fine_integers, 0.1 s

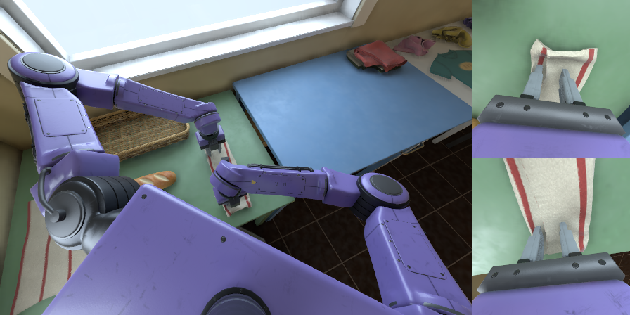R 248 114 804, 1 -1 -100, 73 -68 2, 31. L 395 267 804, 1 -1 -100, 73 -68 1, 32. Base. Head 26 62. Camera 108 28 1424, 42 20 -88, 43 -90 0
24777,11383,80410,28676,12463,71,3127,39506,26720,80397,28745,12436,98,3234,0,0,0,4491,10806

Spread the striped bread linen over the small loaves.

24629,11486,80300,28675,12466,64,2525,39358,26824,80280,28762,12410,96,2885,-3,0,0,4490,10804
